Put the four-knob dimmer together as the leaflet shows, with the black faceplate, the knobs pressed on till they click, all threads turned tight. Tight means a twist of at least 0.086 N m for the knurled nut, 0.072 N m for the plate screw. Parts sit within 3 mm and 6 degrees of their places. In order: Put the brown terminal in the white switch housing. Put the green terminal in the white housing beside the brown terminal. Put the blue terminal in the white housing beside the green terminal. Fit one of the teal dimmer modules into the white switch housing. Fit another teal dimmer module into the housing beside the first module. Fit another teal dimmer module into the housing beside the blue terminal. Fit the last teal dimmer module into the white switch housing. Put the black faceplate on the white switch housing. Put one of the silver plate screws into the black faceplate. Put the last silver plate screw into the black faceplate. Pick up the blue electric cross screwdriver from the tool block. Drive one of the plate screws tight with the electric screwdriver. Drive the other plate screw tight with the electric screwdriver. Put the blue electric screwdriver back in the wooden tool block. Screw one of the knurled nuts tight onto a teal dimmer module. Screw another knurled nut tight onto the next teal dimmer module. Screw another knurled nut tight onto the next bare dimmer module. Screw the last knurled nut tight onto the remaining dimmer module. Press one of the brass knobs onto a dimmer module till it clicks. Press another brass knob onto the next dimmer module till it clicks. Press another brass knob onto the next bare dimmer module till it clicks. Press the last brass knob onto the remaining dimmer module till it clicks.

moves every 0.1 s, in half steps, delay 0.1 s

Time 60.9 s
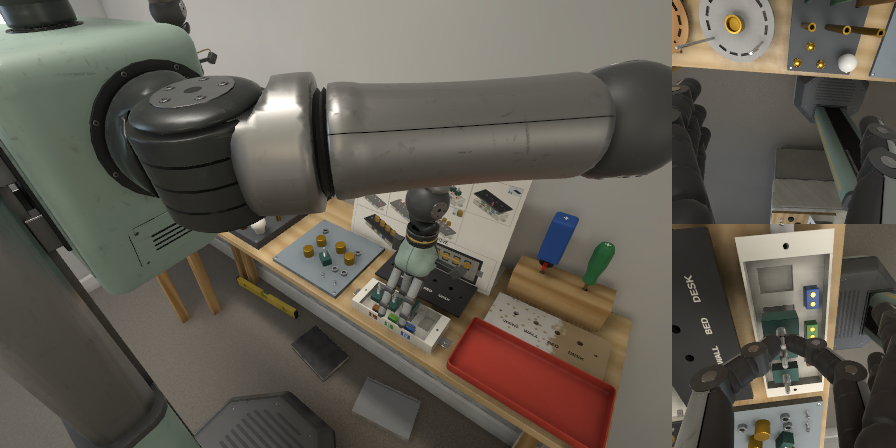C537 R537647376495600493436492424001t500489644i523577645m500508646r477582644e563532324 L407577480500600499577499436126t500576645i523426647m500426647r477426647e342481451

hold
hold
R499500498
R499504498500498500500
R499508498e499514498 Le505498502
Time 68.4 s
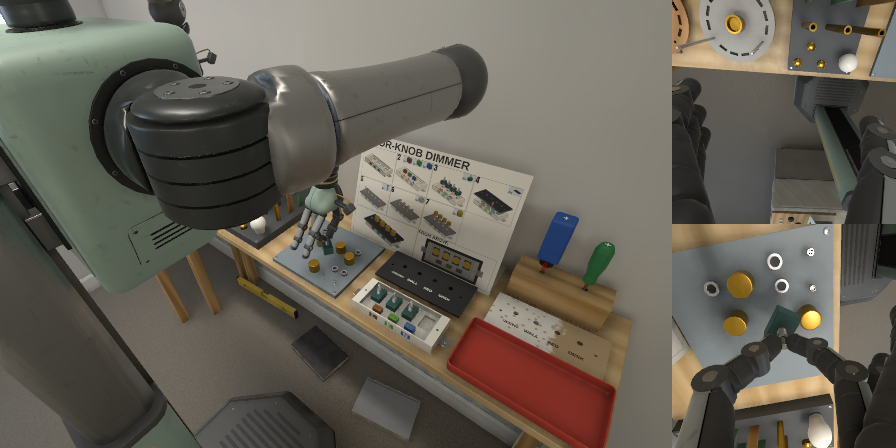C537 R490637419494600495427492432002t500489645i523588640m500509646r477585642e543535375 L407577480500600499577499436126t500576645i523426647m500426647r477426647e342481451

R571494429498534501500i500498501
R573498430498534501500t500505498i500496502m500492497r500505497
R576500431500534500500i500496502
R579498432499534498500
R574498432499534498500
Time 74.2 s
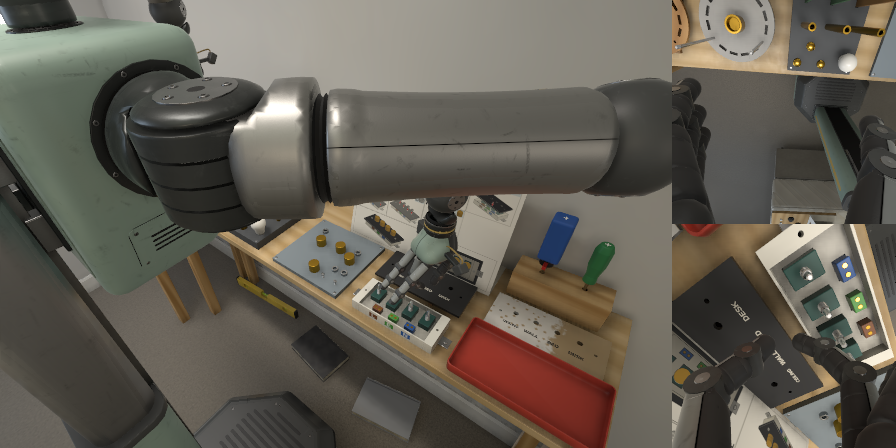C537 R546644384497600499409497458014t500484645i523602630m500515647r477599633e563534322 L407577480500600499577499436126t500576645i523426647m500426647r477426647e342481451

R503498534501464497500
R504496536501462497500
R503498534501464497500r500504496
R501498530501468497500
R501498517501482497500
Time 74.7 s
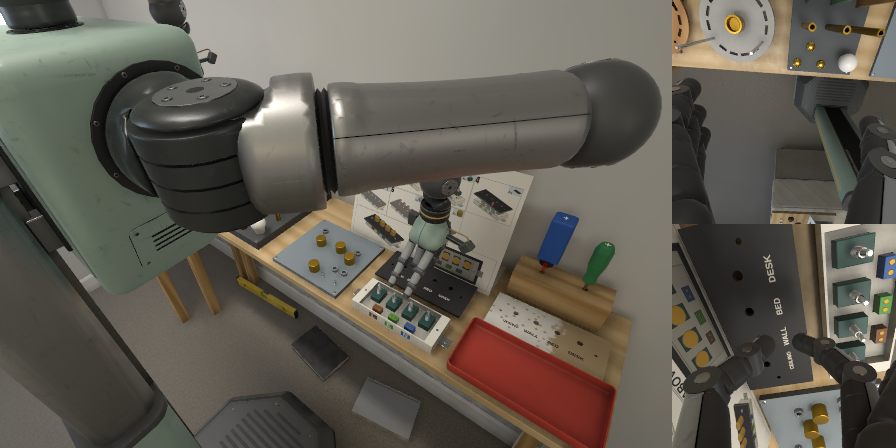C537 R547644395499600499430499429014t500484645i523603629m500515647r477598633e562533333 L407577480500600499577499436126t500576645i523426647m500426647r477426647e342481451

R500498504502494499500
Rr500504496
hold
hold
Rr500507494
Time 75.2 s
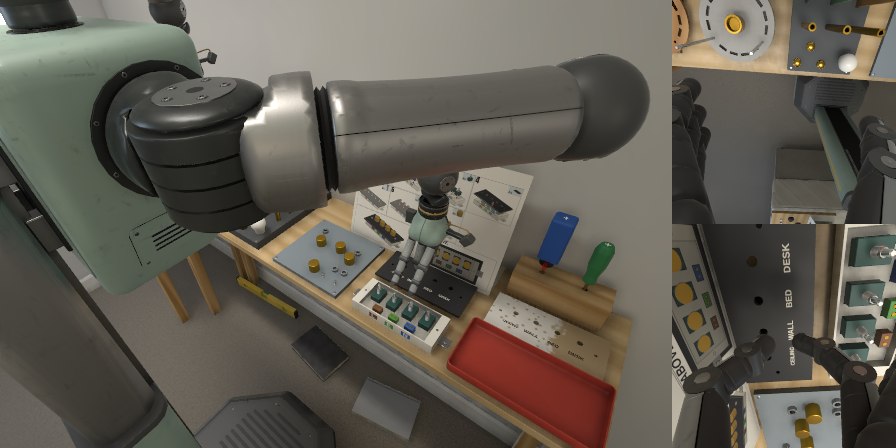C537 R547644397500600500436500423014t500484645i523603629m500515647r477598633e562533335 L407577480500600499577499436126t500576645i523426647m500426647r477426647e342481451

Rt500497501i500499501m500503501r500505495
Rt500483505i500492506m500517504r500498501
Rt500463506i500482513m500538505r500485511
Rt500448500i500476515m500545501r500477513
Rt500457497i500478512m500543496r500482510
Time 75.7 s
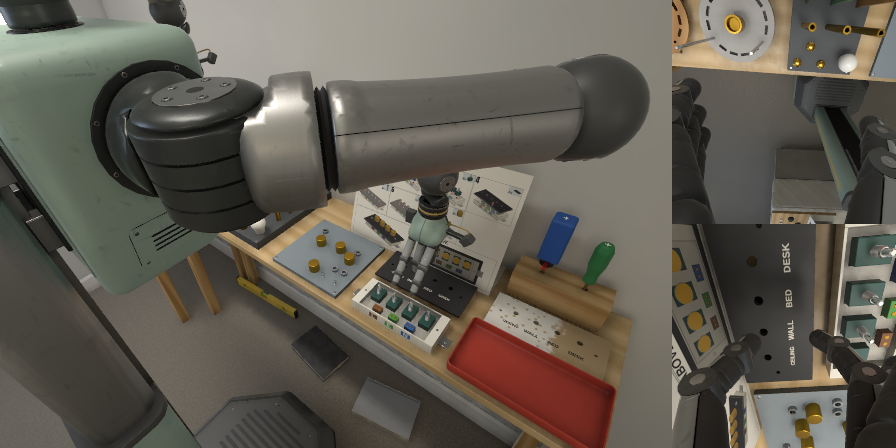C537 R547644397500600500436500423057t500463651i523592637m500538652r477590639e562533335 L407577480500600499577499436126t500576645i523426647m500426647r477426647e342481451

Rm500528495
Rt500483495m500515496r500495501
Ri500498501
hold
R501506502t500501499i500496500m500497500r500497500
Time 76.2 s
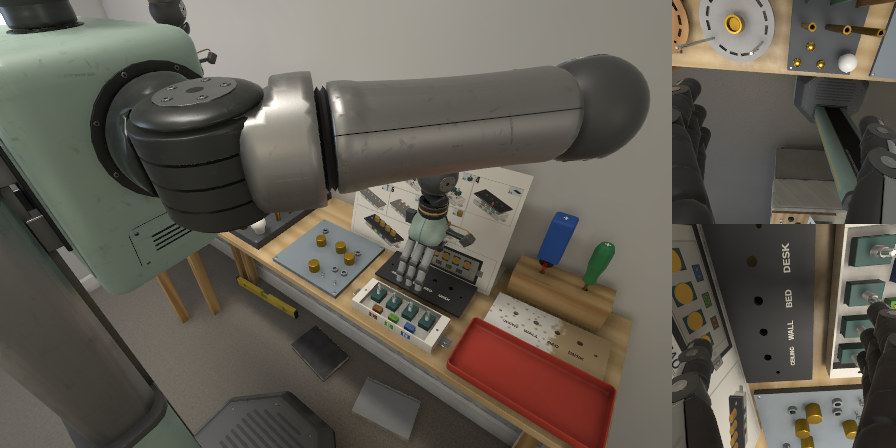C537 R547644397500600500436500423126t500427646i523574646m500573647r477574647e562533335 L407577480500600499577499436126t500576645i523426647m500426647r477426647e342481451

R505520506t500506500i500492500m500494500r500493500
R507532510t500509500i500490500m500491500r500491500
R508540512t500504500i500501500m500501500r500499500
R507540510t500504501i500499501m500499501r500499501
R506542504t500499500i500498500m500498500r500498500
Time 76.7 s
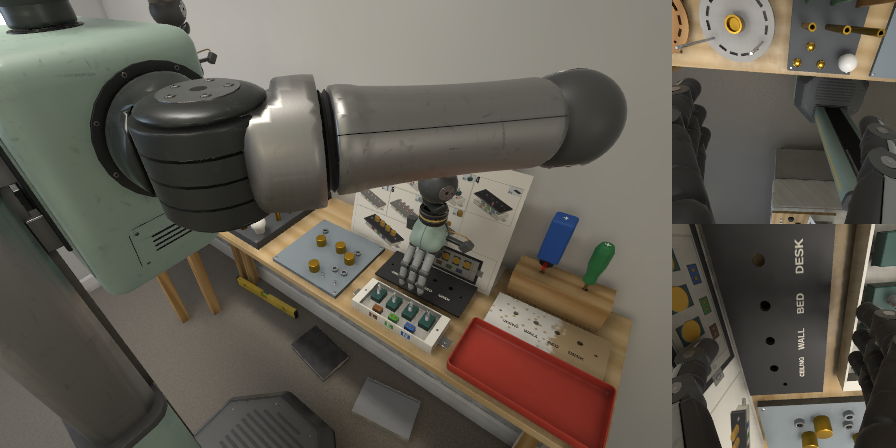C537 R548651399500600499436499423116t500433646i523566647m500566647r477566647e561537339 L407577480500600499577499436126t500576645i523426647m500426647r477426647e342481451

R503540501t500502499i500496500m500496500
R503540501i500497499
R503530501t500500498i500498499m500497499r500498499
R503514501t500497500i500501500m500501500r500499500
Rt500500501i500498501m500498501r500497501
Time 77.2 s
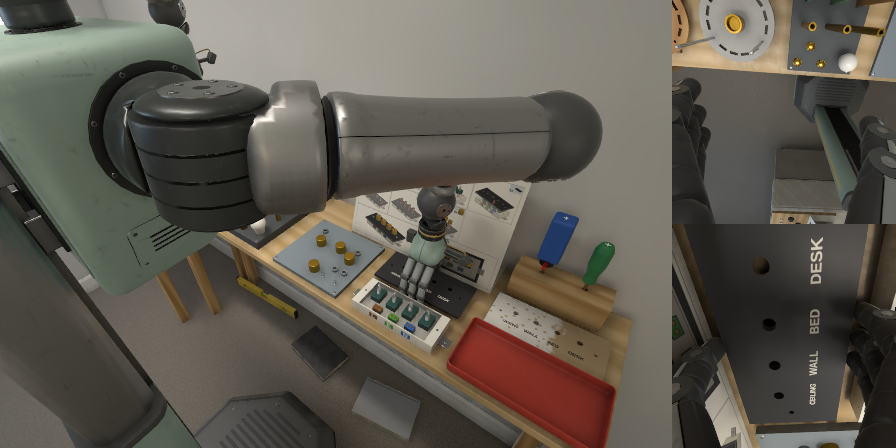C537 R549661400500600500436500423105t500440646i523563647m500563647r477563647e560543342 L407577480500600499577499436126t500576645i523426647m500426647r477426647e342481451

Rt500501501i500497501m500498501r500497501
Rt500503500i500495501m500495500r500495501
Rt500504500i500495501r500495501
Rt500505500i500495501m500496500r500494501
R499490498t500506501i500494501m500495501r500493501
R496474495t500508501i500493501m500494501r500492501e502480504
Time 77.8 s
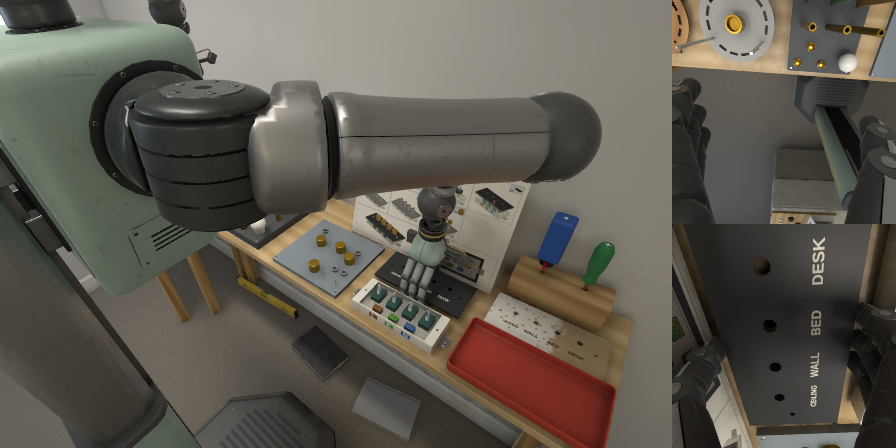C537 R549662400500600500436500423103t500442646i523562647m500562647r477562647e560543342 L407577480500600499577499436126t500576645i523426647m500426647r477426647e342481451

R492452493t500510501m500494501e505468496
R490434489t500512500i500493500
R483434477t500513501m500494501r500492501
R468452460t500514501i500492501m500493501
R456474448t500515501i500491501m500492501r500491501
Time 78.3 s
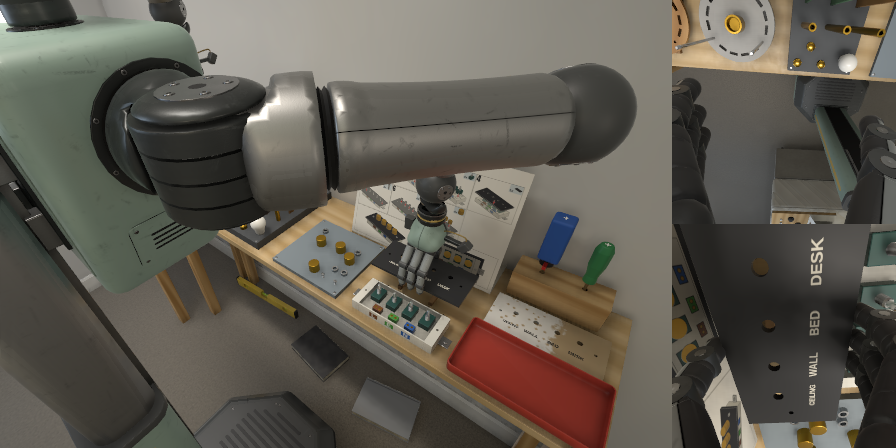C537 R547649398500600500436500423102t500441646i523560647m500561647r477560647e561535337 L407577480500600499577499436126t500576645i523426647m500426647r477426647e342481451

R451490441t500516500
R450498440
R450502440
R456508448e502504477
R469516462
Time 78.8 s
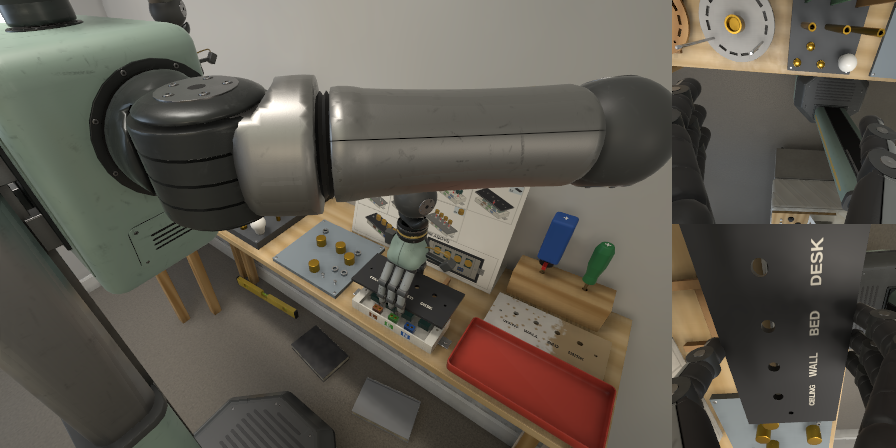C537 R533646381500600500436500423101t500441646i523560647m500560647r477560647e563535326 L407577480500600499577499436126t500576645i523426647m500426647r477426647e342481451

R483516477
hold
R497500499
hold
hold
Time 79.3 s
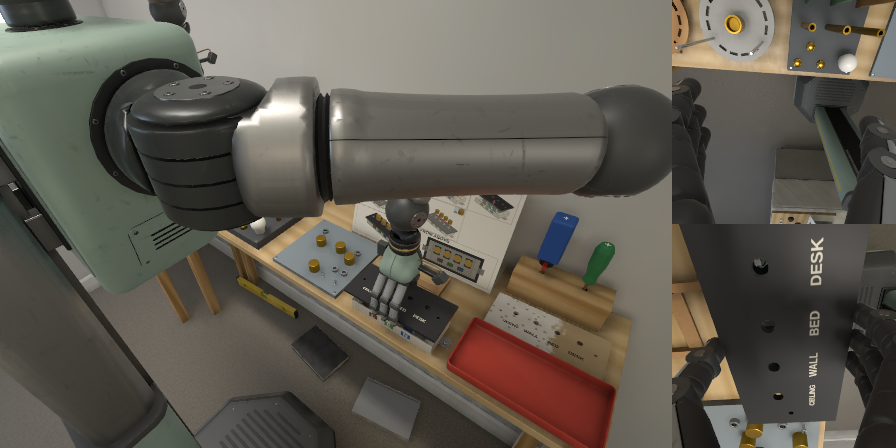C537 R530649377500600500436500423101t500441646i523560647m500560647r477560647e563537324 L407577480500600499577499436126t500576645i523426647m500426647r477426647e342481451

R501498497
R504502498502500504500
R504506500
R504508498
R501508497
R499508498
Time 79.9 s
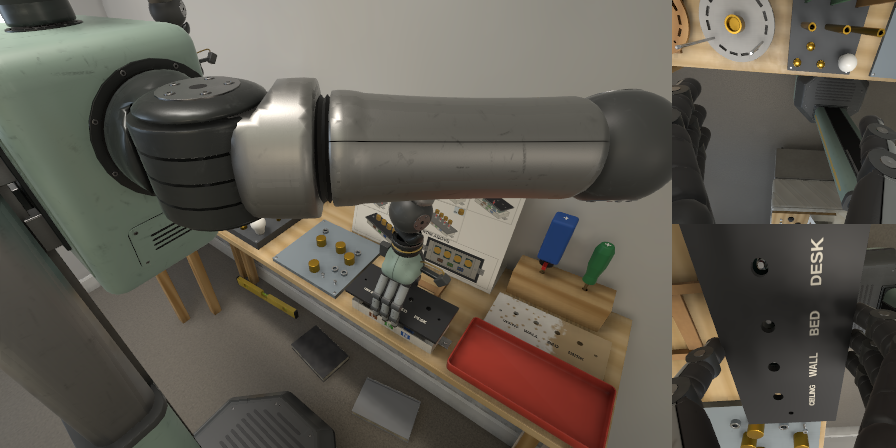C537 R531650378499600500436499423101t500441646i523560647m500560647r477560647e563537323 L407577480500600499577499436126t500576645i523426647m500426647r477426647e342481451

R497508499
R497508499
R499508498
R501508497
R501510497
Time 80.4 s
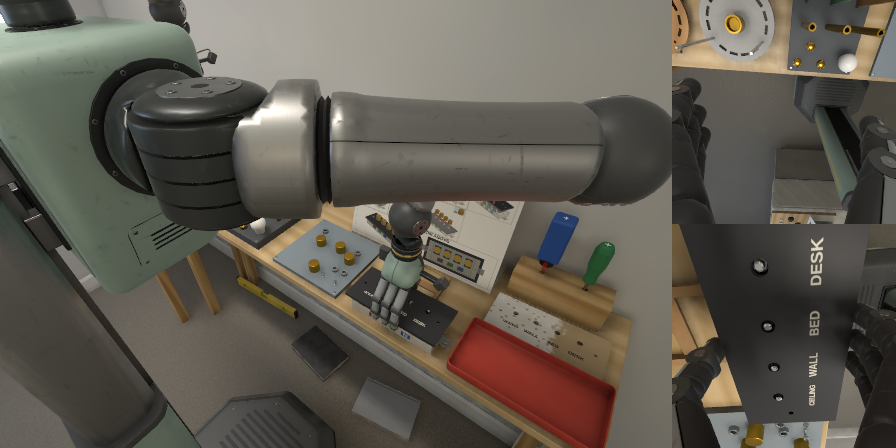C537 R531653378499600500436499423101t500441646i523560647m500560647r477560647e563539324 L407577480500600499577499436126t500576645i523426647m500426647r477426647e342481451

R499510498
R497508499
R499506498
R499508498
R499508498
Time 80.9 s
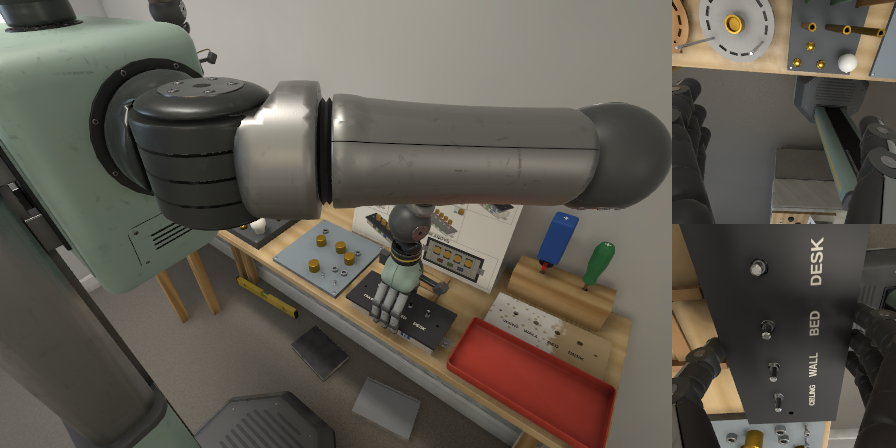C537 R531656377499600500436499423101t500441646i523560647m500560647r477560647e563541324 L407577480500600499577499436126t500576645i523426647m500426647r477426647e342481451

R501506497
hold
R499500498
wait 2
R499498498
hold
R498498496
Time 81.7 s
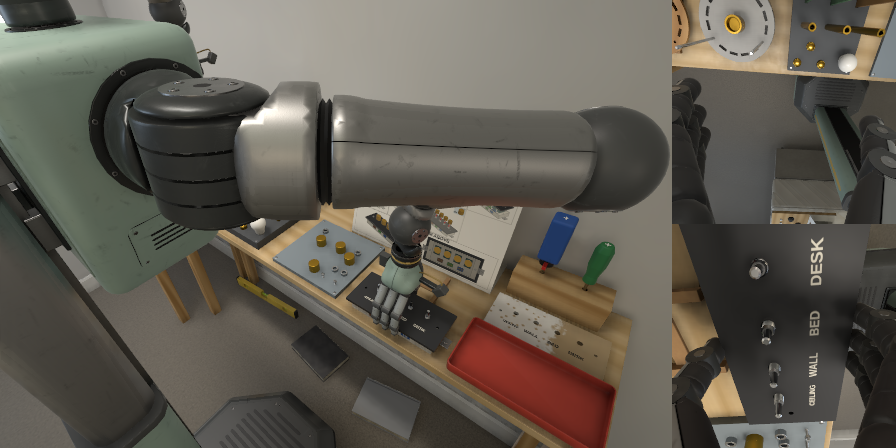C537 R531658378499600500436499423101t500441646i523560647m500560647r477560647e563541324 L407577480500600499577499436126t500576645i523426647m500426647r477426647e342481451

hold
R499498498
Rt500517501m500492501r500492500
Rt500513501i500493501m500494501r500494500
Rt500504500i500498500m500498500r500498500
R499496498t500499500i500501500m500501500r500500501
Rr500501501
Rt500499500i500501500m500501500
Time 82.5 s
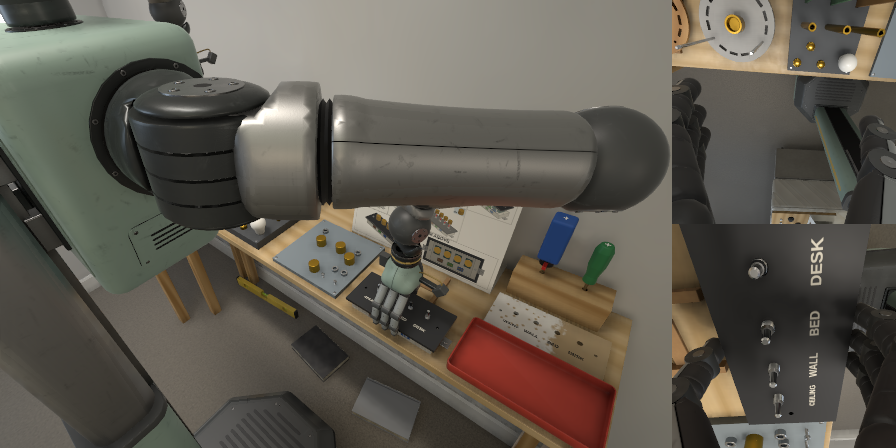C537 R531657377499600500436499423103t500440645i523561647m500561647r477561646e563541324 L407577480500600499577499436126t500576645i523426647m500426647r477426647e342481451

Ri500501500m500501500r500501500
Rt500497500i500503500m500503500r500503500
Rt500491500i500506500m500507500r500507500
R499496498t500490500i500506500m500507500r500507500
R499482498t500493500m500504500r500504500
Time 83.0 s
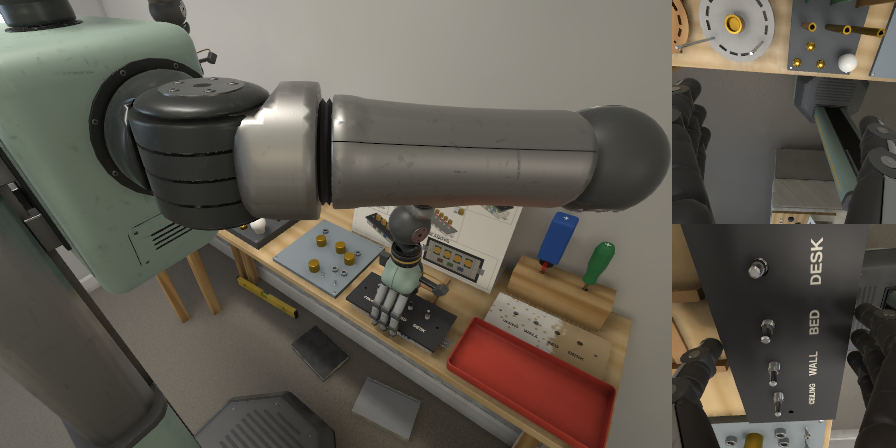C537 R531657377499600500436499423115t500434645i523566647m500567647r477567647e563541324 L407577480500600499577499436126t500576645i523426647m500426647r477426647e342481451

R497466499
R486454504
R474448510500498500500e500476515
R455462517e500480538
R440484523
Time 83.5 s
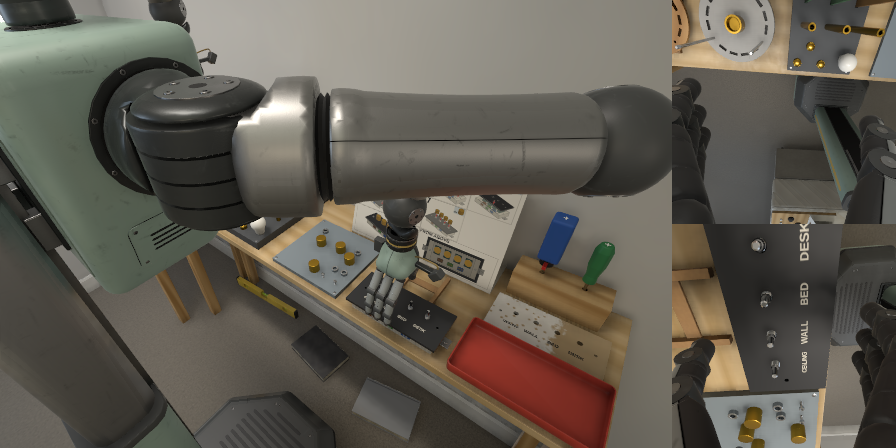C537 R527647379499600501436500423122t500429645i523569647m500569647r477569647e563537324 L407577480500600499577499436126t500576645i523426647m500426647r477426647e342481451

R438492527
R447494523
R468496511
R489498501
hold
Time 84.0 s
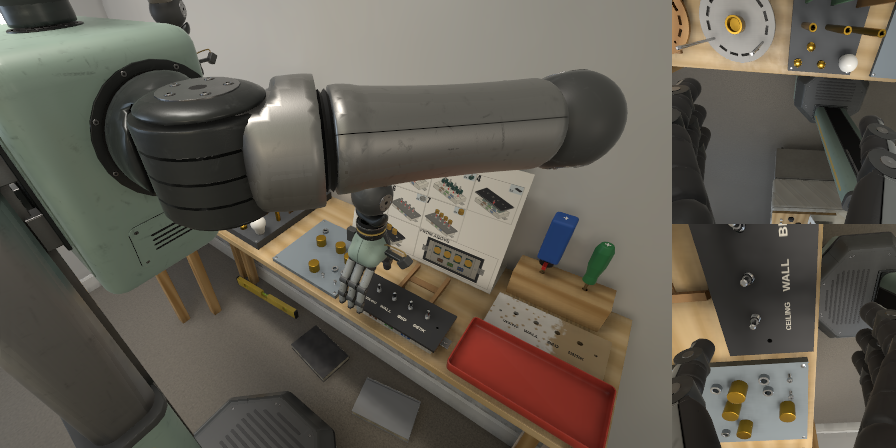C537 R514645385499600500436499423123t500429645i523569647m500569647r477569647e561537338 L407577480500600499577499436126t500576645i523426647m500426647r477426647e342481451

hold
hold
hold
Ri500502500r500502499
Rt500498500i500511497m500501500r500511496
Rt500497500i500521491m500503500r500520492
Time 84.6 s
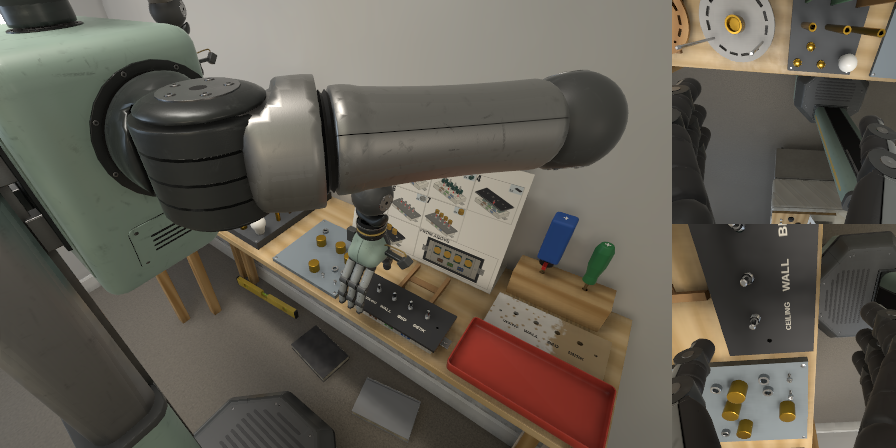C537 R514645385498600500436499423123t500429645i523570646m500569647r477570647e561537338 L407577480500600499577499436126t500576645i523426647m500426647r477426647e342481451

Rt500496500i500522489m500504500r500523489
Rt500497500i500521487r500521487
Rt500498500i500515490r500515489
Ri500510493r500510492
hold
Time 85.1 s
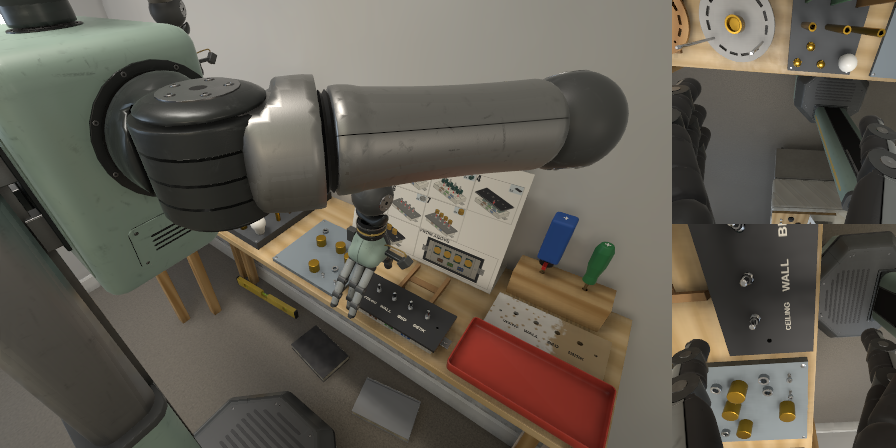C537 R514645385498600500436499423126t500425645i523599632m500574647r477599632e561537338 L407577480500600499577499436126t500576645i523426647m500426647r477426647e342481451

Ri500502498r500502499
R499500498t500503500m500497500r500501499
R498500501500502500500t500507500m500493500
R495500503t500510500m500491500
R493502503500502500500t500511499m500490499
R493502503500504500500t500510499m500490499
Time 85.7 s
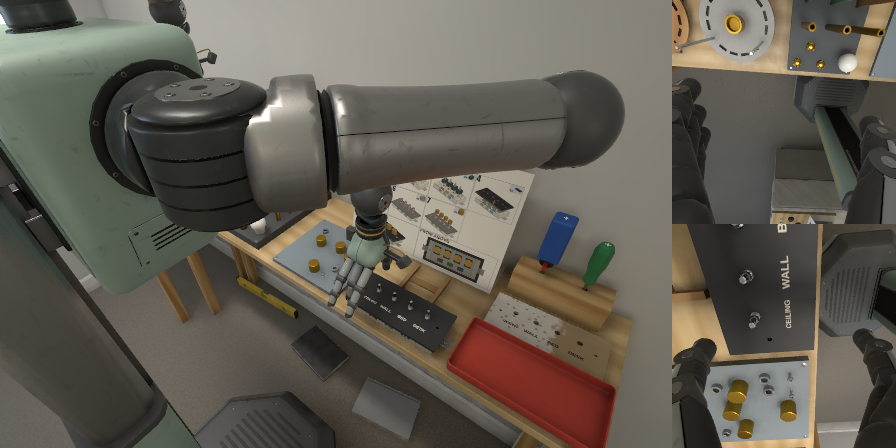C537 R513645385498600500436499424115t500432646i523602629m500565647r477602629e561537339 L407577480500600499577499436126t500576645i523426647m500426647r477426647e342481451

R493502503500504500500t500508499m500490499
R491504504500504500500t500506500m500490500
R489504505502504499500t500506500m500489500
R490504507502506499500t500506500m500488499
R488504508500506500500t500508500m500488494
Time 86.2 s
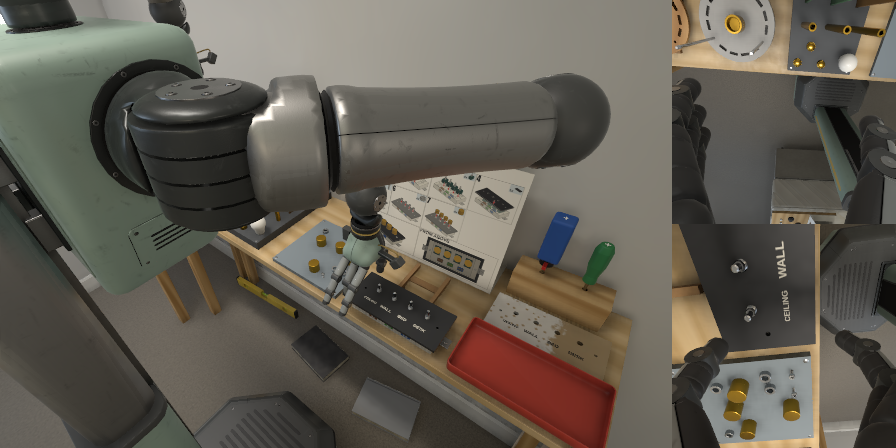C537 R511647387499600501433500426092t500442645i523602629m500551646r477602629e560539342 L407577480500600499577499436126t500576645i523426647m500426647r477426647e342481451

R486506509499506498500t500508500m500488490
R486506509499506498500t500509500m500489486
R486506509500506500500t500509497m500490489
R485506509500508500500t500509494m500490494
R485508509500508500500t500509491m500490498
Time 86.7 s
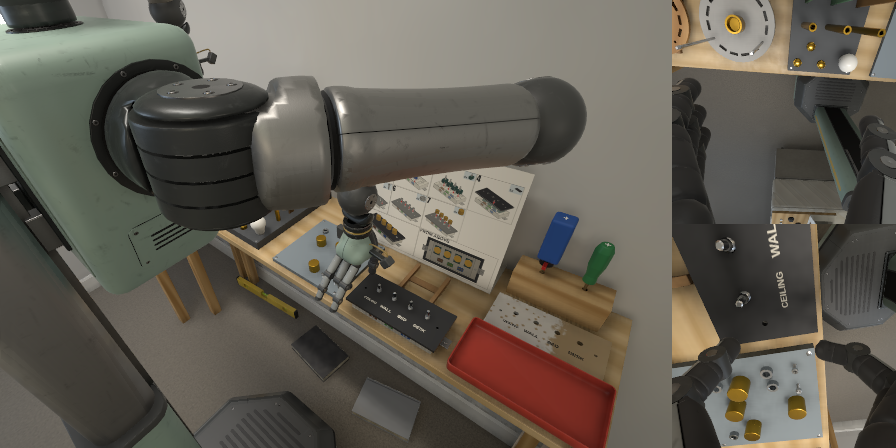C537 R507649390499600500428500431059t500454644i523602629m500531632r477602629e558541347 L407577480500600499577499436126t500576645i523426647m500426647r477426647e342481451

R485508509500508500500t500509488m500489500
R483506510500508500500t500510489m500489500
R482506508500506500500t500509492m500495500
R485506509500506500500t500508496m500496499
R485506509500508500500t500507499e489504523
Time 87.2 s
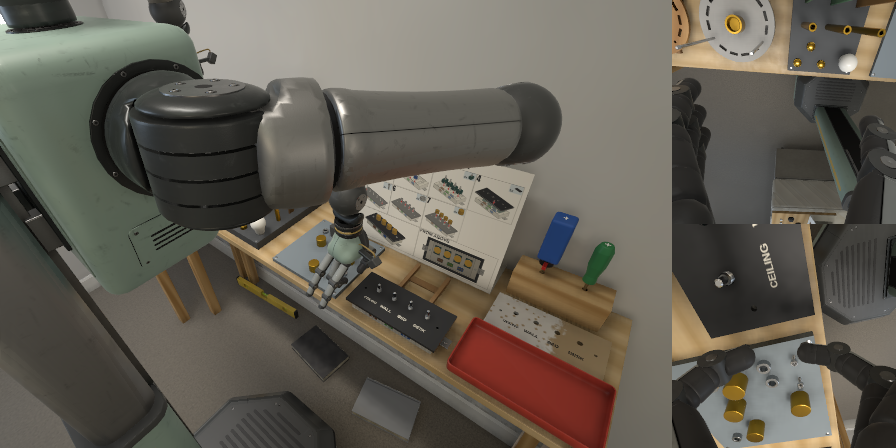C537 R503651393499600500424499436032t500468630i523602629m500518631r477602629e556544353 L407577480500600499577499436126t500576645i523426647m500426647r477426647e342481451

R483508510500508500500t500506501m500498500
R483508510502508499500t500507500
R485506509502508499500
R485506509500508500500t500505500
R486506509500506500500t500504500
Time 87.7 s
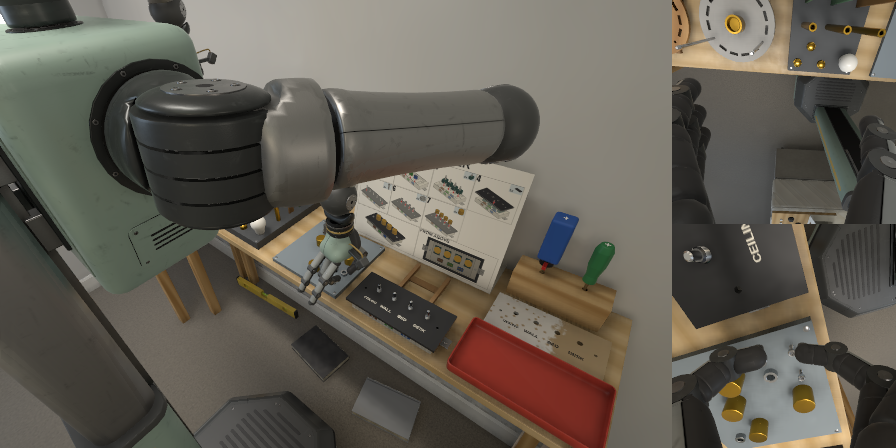C537 R499653397500600500419500442022t500477629i523602629m500516631r477602629e553546359 L407577480500600499577499436126t500576645i523426647m500426647r477426647e342481451

R486506507500506500500t500504500
R487506506500506500500t500501499i500500501m500496498r500500501
R489504505500504500500t500501500m500500499
R490504507500504500500t500502500m500501500
R492504506500504500500m500502501
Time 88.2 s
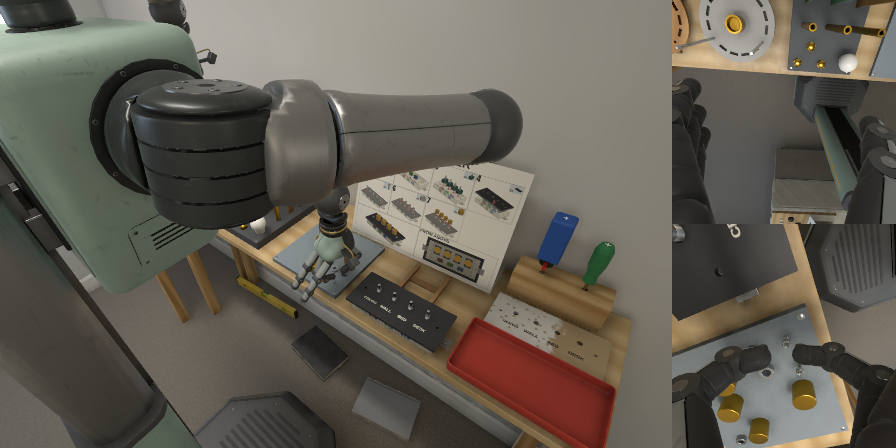C537 R495655399500600500416500446016t500481629i523603629m500514630r477603628e550548363 L407577480500600499577499436126t500576645i523426647m500426647r477426647e342481451

R493504503500504500500t500501500
R493502503500504500500
R495502503
R496500502502502499500i500500499
R497500499
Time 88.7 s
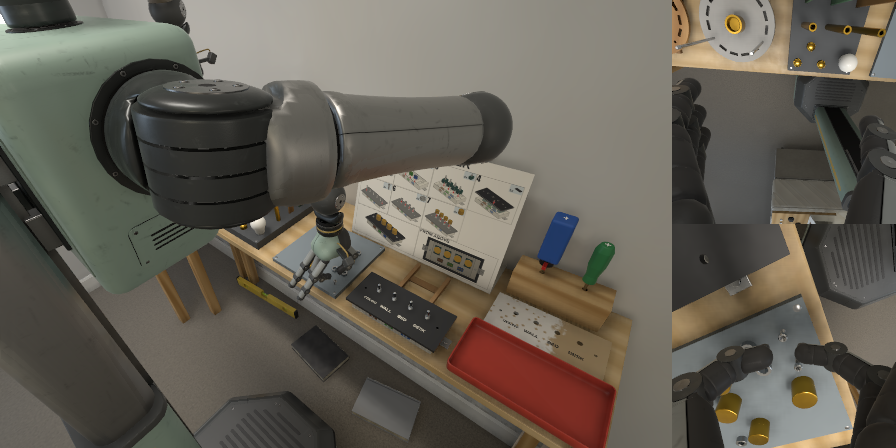C537 R493656401500600499414500449016t500482629i523602630m500516631r477602629e548549365 L407577480500600499577499436126t500576645i523426647m500426647r477426647e342481451

R497500499500502500500i500501499
hold
hold
R500498496
R501504497
R501516497
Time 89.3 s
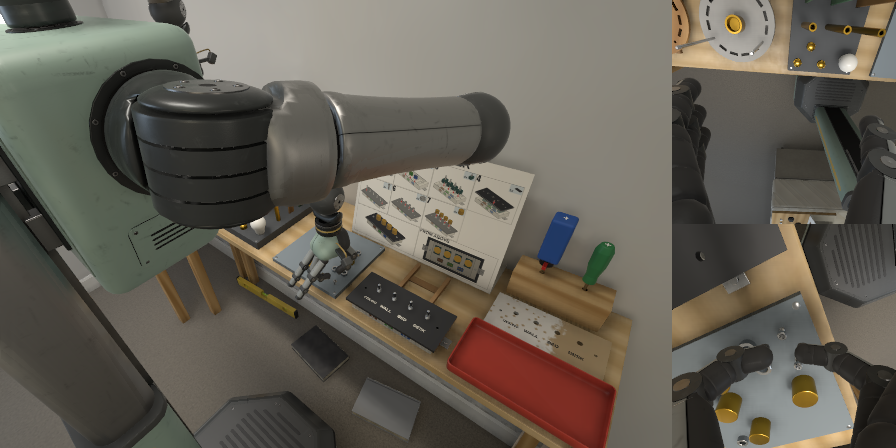C537 R492656401500600499413500450016t500482629i523603629m500516631r477602629e548550366 L407577480500600499577499436126t500576645i523426647m500426647r477426647e342481451

R501524497
R501524497
R501516497
hold
hold
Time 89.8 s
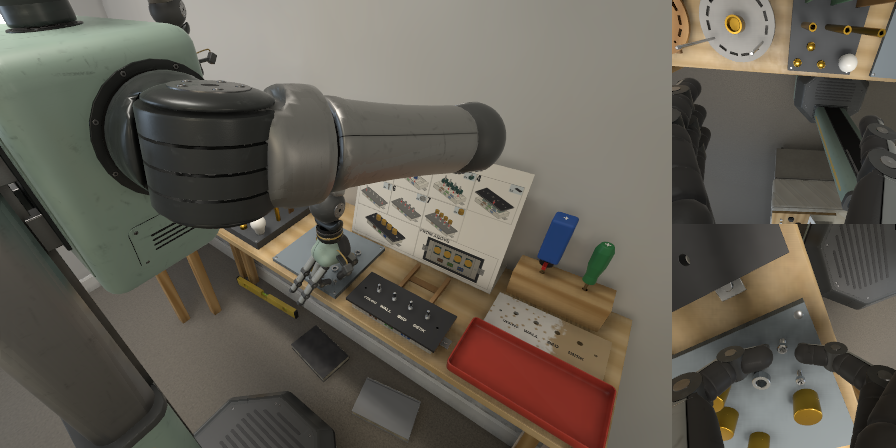C537 R492661401500600499413500450016t500482629i523603629m500516631r477602629e547553366 L407577480500600499577499436126t500576645i523426647m500426647r477426647e342481451

hold
Rt500504500m500497500
R502498499t500505500m500495500
Rm500495500
Rt500504500m500495500
Rt500504500m500495500
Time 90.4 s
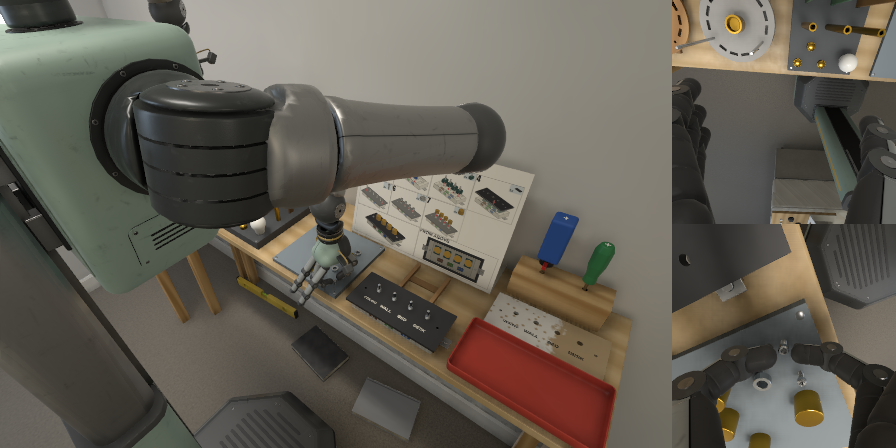C537 R493661401500600499413500450009t500486629i523603629m500512631r477602629e547553365 L407577480500600499577499436126t500576645i523426647m500426647r477426647e342481451

Rm500495500
Rt500499499m500499499
Rt500501498i500498502m500496497r500499501
Rt500502497i500494505m500495496r500496504
Rm500496498r500493506
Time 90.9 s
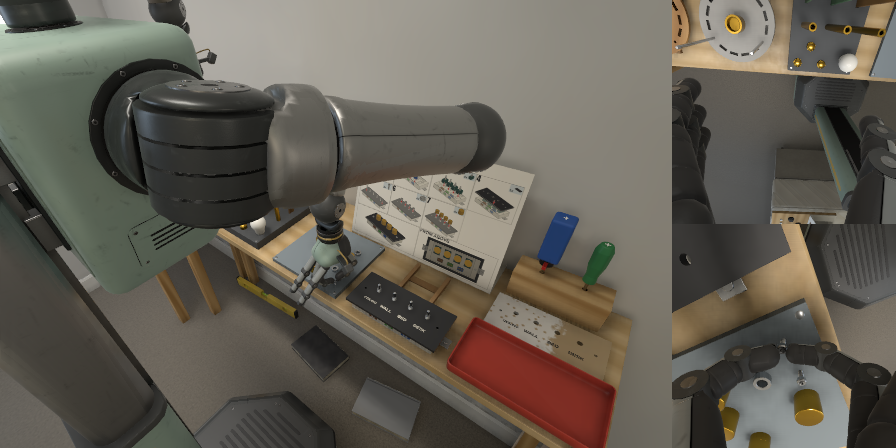C537 R493661402500600500413500450004t500487629i523603629m500509630r477602630e547553365 L407577480500600499577499436126t500576645i523426647m500426647r477426647e342481451

R498498496t500503499i500494505r500493506
R498492496i500494505r500494505
R499486498i500494505r500495504
R501482497i500493505m500495498
R501472497500498500500i500497502
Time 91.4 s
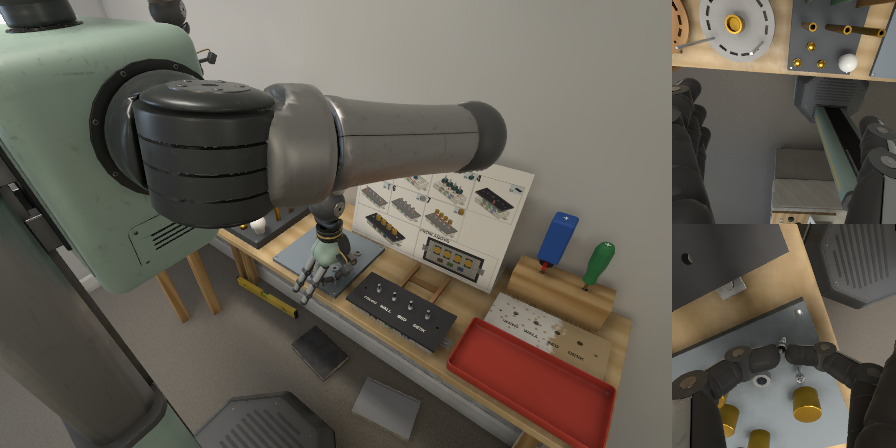C537 R492660401500600500413500450003t500488629i523594636m500508630r477594637e547552366 L407577480500600499577499436126t500576645i523426647m500426647r477426647e342481451

R503458496502496499500e509466500
R517460490500488500500t500503498i500499501
R542472476500476500500
R560486468500470500500
R568494466500468500500i500501499r500499500
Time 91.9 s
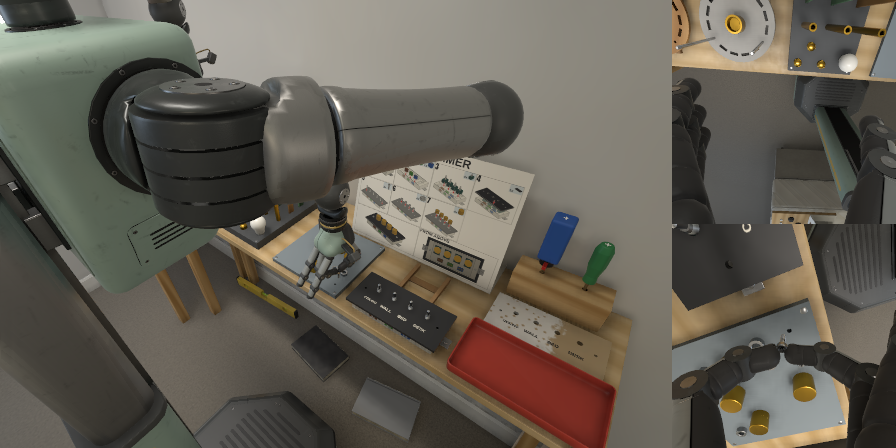C537 R497651399500600500419500442003t500488629i523590639m500508630r477592638e551545362 L407577480500600499577499436126t500576645i523426647m500426647r477426647e342481451

R561500469498470501500
R553500475498476501500
R533500485500484500500r500496502
R514500491i500503498r500494504
hold
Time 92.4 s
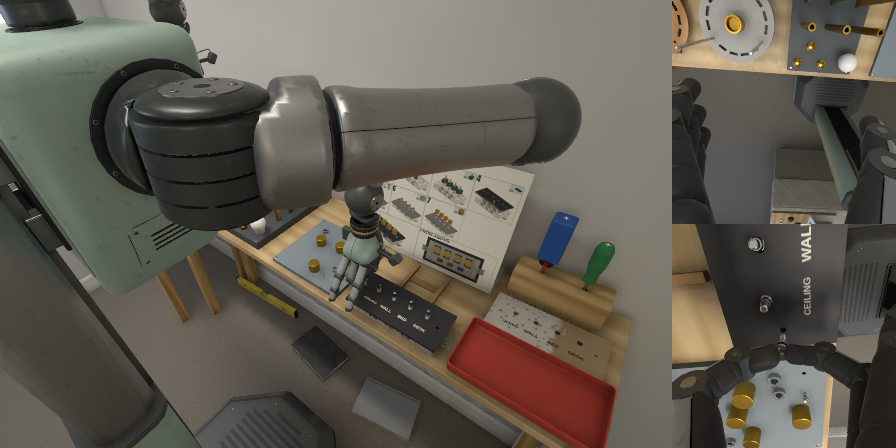C537 R512651393500600499435499424003t500488629i523588641m500508630r477590639e558541348 L407577480500600499577499436126t500576645i523426647m500426647r477426647e342481451

Rr500495503
R499498498r500498501
R499500498501500497500
R495504498503500492500
R495506498502500490500
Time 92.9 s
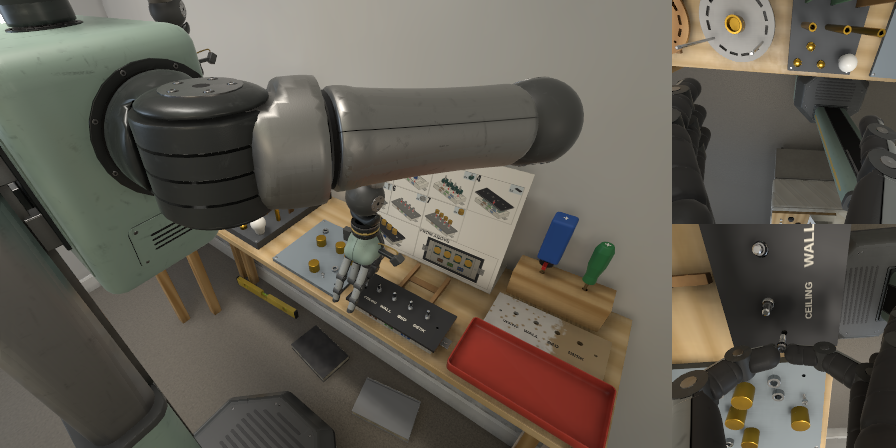C537 R512651392501600500436500423003t500488629i523589640m500508630r477584643e558541348 L407577480500600499577499436126t500576645i523426647m500426647r477426647e342481451

R496504497
R499504498
R501506497
R501506497
R498506496
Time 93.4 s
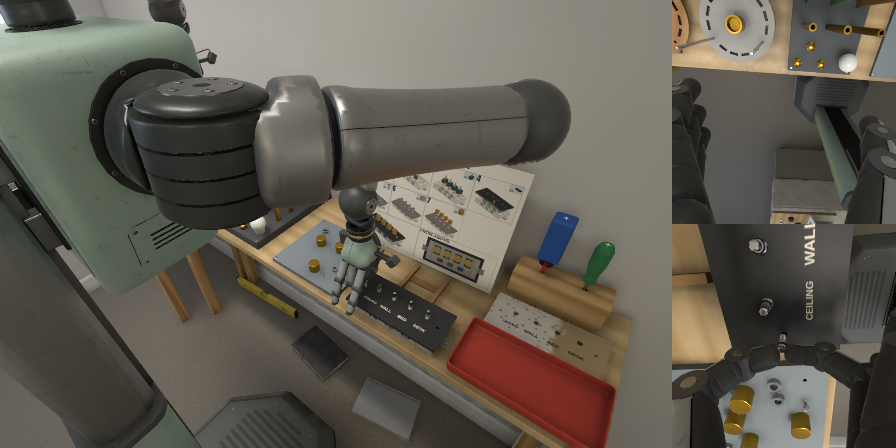C537 R512653392505600500436504423003t500488629i523589640m500508630r477584643e557542351 L407577480500600499577499436126t500576645i523426647m500426647r477426647e342481451

R499506498
R499504498
R501504497
R501504497
R501506497
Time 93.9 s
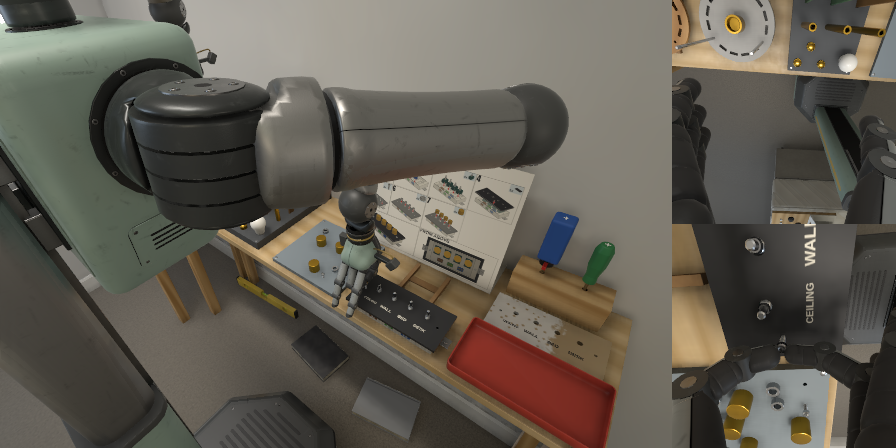C537 R512655392505600500436504423003t500488629i523589640m500508630r477584643e556544351 L407577480500600499577499436126t500576645i523426647m500426647r477426647e342481451

R499506498
R499506498
R499506498
hold
hold
